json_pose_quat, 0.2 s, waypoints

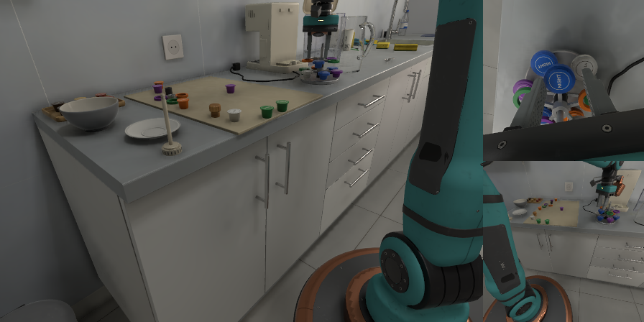R 525 -454 951, 0 0 -100, 91 42 0, 45. Camera 109 511 1085, 55 -69 -47, -79 -61 -3
{"arm": {"position": [0.525, -0.454, 0.951], "rotation": [0.001, -0.537, -0.844, -0.001], "gripper": 0.045}}

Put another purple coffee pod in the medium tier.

{"arm": {"position": [0.553, -0.407, 0.962]}}
